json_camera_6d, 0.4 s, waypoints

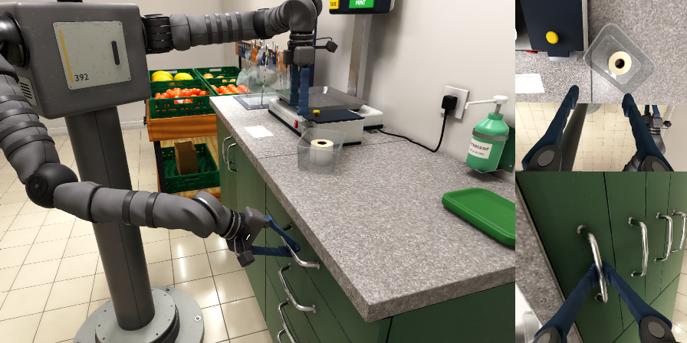R 85 188 816, 81 39 44, -52 83 22, 0. L 117 -189 960, 1 91 42, 15 42 -90, 90. Camera 544, -1 -91 -42
{"right": {"position": [0.085, 0.188, 0.816], "rotation": [0.283, 0.405, -0.870, -0.520, 0.826, 0.216], "gripper": 0.000}, "left": {"position": [0.117, -0.189, 0.960], "rotation": [0.988, -0.071, 0.134, 0.152, 0.417, -0.896], "gripper": 0.090}}

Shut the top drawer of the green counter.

{"right": {"position": [0.085, 0.187, 0.812], "rotation": [0.274, 0.406, -0.872, -0.522, 0.824, 0.220], "gripper": 0.040}, "left": {"position": [0.117, -0.190, 0.960], "rotation": [0.988, -0.072, 0.134, 0.152, 0.417, -0.896], "gripper": 0.090}}
